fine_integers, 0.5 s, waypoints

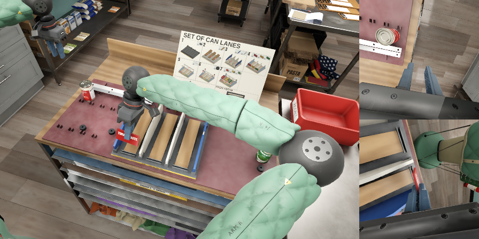R 539 65 120, -37 -1 -93, -91 -19 36, 3. L 687 533 195, 0 0 -100, -23 97 0, 26. Camera 190 -282 756, 60 27 -75, 48 -87 7
53904,6494,11960,22118,-18239,-4113,304,68670,53298,19500,-3582,31199,-43,2574

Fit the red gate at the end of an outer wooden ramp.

53166,6459,11127,22344,-17737,-4216,0,68671,53290,19512,-3583,31202,-43,2574
